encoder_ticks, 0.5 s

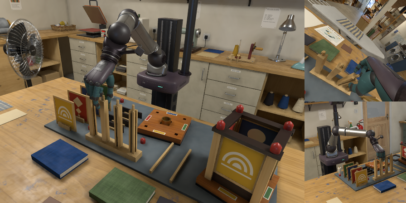R joints 6 49 47 56 -55 56 38, 736 171 184, 0 0 -100, 100 0 0, 21, tips 15 22 124, 16 72 125, 6 43 74, -10 40 66, -21 39 59. Torso joints 615. Base. Camera 1188 608 493, -79 -44 -44, -50 86 5
2116,2604,2585,2681,1418,2687,2484,21,15,22,124,16,72,125,6,43,74,-10,40,66,-21,39,59,615,0,0,2048

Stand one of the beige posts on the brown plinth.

2117,2606,2586,2678,1418,2687,2481,14,15,27,124,15,67,125,6,43,74,-10,40,67,-21,38,59,615,0,0,2048
